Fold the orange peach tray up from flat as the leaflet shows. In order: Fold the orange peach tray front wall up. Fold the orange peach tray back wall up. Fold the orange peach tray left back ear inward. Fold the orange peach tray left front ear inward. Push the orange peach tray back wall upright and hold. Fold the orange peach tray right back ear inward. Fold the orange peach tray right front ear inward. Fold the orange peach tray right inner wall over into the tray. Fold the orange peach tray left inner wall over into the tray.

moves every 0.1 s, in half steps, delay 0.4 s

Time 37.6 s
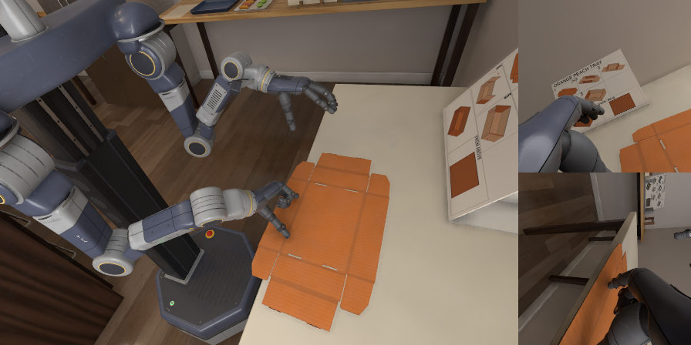C546 R493646356565573481529499596072t514487623i515606623m506544574r490540567l479539560e386638337 L514608402540585464416549523096t515512623i521394624m504394625r487393622l472396602e425638435

R496504501 Lt500499500i500501500r500502500l500501501
R499486498 L490500501496506499500t500494502i500503501m500502500
R509470490501500504500 L484502501491512499500t500497501m500504500r500503500l500502501
R533472466502504506500t501501500i500499500 L479506501490512497500r500502500
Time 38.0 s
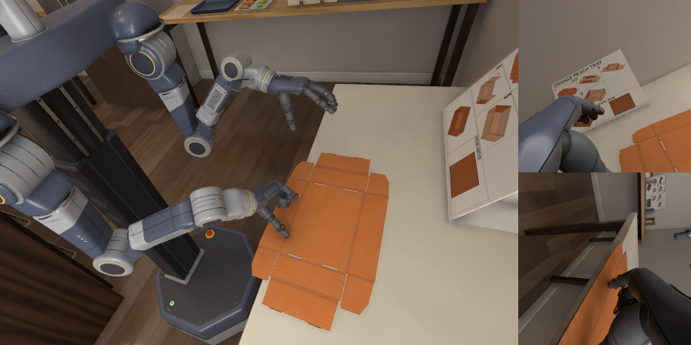C546 R493646356565574481529500596072t515487623i516606624m506544574r490540567l479539560e386638337 L514608402540585464416549523096t515512623i521394624m504394625r487393622l472396602e425638435

R551486440503508509500t496499500i497500500 L477508500490512497500t500499500i500503500m500504500r500503500l500502501
R561494424506508513500t495499499 L474510498489512498500t500495501i500503501m500501500
R565496417505508513500i497501500 L473514496489512498500t500488502i500506501m500502500r500504500l500503502
R568494414504510511500i499500500e578464474 L470516493491514499500t500496501i500503500
